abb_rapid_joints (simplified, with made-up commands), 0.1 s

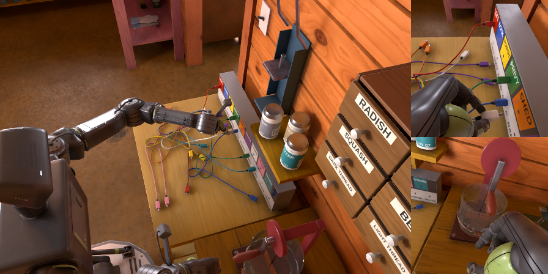R joints 108 74 -76 133 -96 80 -98, 399 -220 253, 9 37 -93, 97 -23 0, 12, tips 15 28 124, 15 66 125, 7 44 74, -10 40 66, -22 40 59. L joints 77 34 -68 79 38 -101 151, 647 293 114, 60 -10 -79, 20 -94 27, 0, tips 15 -38 124, 17 -61 126, 7 -45 63, -10 -43 56, -22 -41 51. Torso joints 284. Base. Camera 318 -480 1125, 19 59 -78, 96 -29 1
T_ROB_R: MoveAbsJ [107.7,74.2,-76.3,133.3,-96.4,80.1,-97.6], v10, fine, tool0;
T_ROB_R: g_MoveTo 12.5;
T_ROB_R: Set_thumb [14.8,27.5,124.3];
T_ROB_R: Set_index [14.8,66.3,125.3];
T_ROB_R: Set_middle [6.7,43.6,73.9];
T_ROB_R: Set_ring [-9.7,40.1,65.8];
T_ROB_R: Set_little [-21.8,39.6,59.0];
T_ROB_L: MoveAbsJ [76.8,34.5,-68.3,78.6,38.3,-101.4,150.7], v10, fine, tool0;
T_ROB_L: g_MoveTo 0.2;
T_ROB_L: Set_thumb [14.6,-38.1,124.5];
T_ROB_L: Set_index [16.7,-61.5,126.0];
T_ROB_L: Set_middle [6.8,-45.1,63.2];
T_ROB_L: Set_ring [-9.9,-42.8,55.7];
T_ROB_L: Set_little [-21.8,-41.4,51.0];
Set_torso [283.9];
Set_base [0.0,0.0,0.0];

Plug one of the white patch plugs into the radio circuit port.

T_ROB_R: Set_thumb [14.2,27.7,124.5];
T_ROB_R: Set_index [14.6,66.2,125.4];
T_ROB_R: Set_middle [6.6,43.2,73.2];
T_ROB_R: Set_ring [-9.7,40.1,65.6];
T_ROB_R: Set_little [-21.7,39.6,59.1];
T_ROB_L: MoveAbsJ [73.9,33.3,-67.7,76.9,38.3,-95.6,149.2], v300, fine, tool0;
T_ROB_L: g_MoveTo 0.5;
T_ROB_L: Set_thumb [18.1,-68.3,110.5];
T_ROB_L: Set_index [20.9,-30.5,111.7];
T_ROB_L: Set_middle [6.8,-45.1,63.4];
T_ROB_L: Set_ring [-9.9,-42.9,55.3];
T_ROB_L: Set_little [-21.3,-40.9,51.8];
Set_base [0.0,0.2,0.0];
